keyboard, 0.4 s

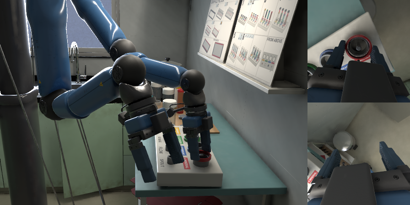R 29 308 546, 36 88 -30, -63 0 -78, 94. L 156 396 795, 16 98 -13, -63 0 -78, 61. Base. Camera 486, 1 28 96, 100 -2 0

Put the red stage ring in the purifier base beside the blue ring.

L> f9 x5
